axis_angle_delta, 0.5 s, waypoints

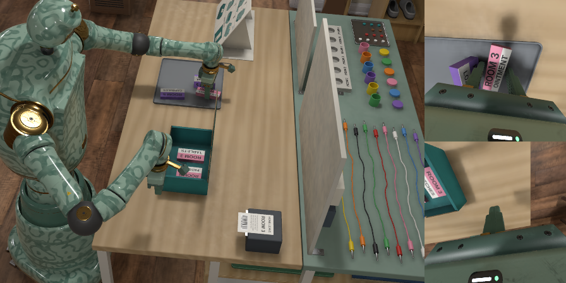R 448 -224 150, 1 0 -100, -1 -100 0, 0. L 567 419 23, 1 3 -100, -18 -98 -3, 46. Base. Camera 612 -1271 1476, -1 70 -72, 100 7 6

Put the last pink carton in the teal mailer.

right position: 0.1 0.1 0.1; rotation: -0.38 0.91 0.17 0.3
left position: 0.0 0.1 -0.2; rotation: -1.00 0.08 0.02 1.6; gripper: 4.0
base: 0.0 0.0 0.0
